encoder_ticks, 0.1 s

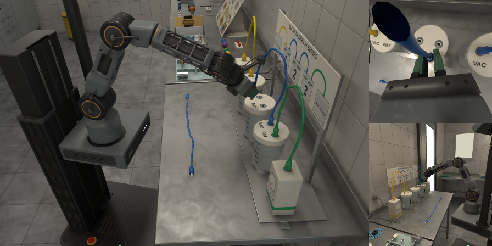R joints -1 21 92 44 37 -61, 631 93 233, 55 44 -71, 57 -82 -7, 16. Torso joints 442. Base. Camera 641 -838 795, -22 76 -61, 97 24 -5
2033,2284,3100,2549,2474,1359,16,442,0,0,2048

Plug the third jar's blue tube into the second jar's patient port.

2021,2342,3018,2482,2465,1406,0,442,0,0,2048
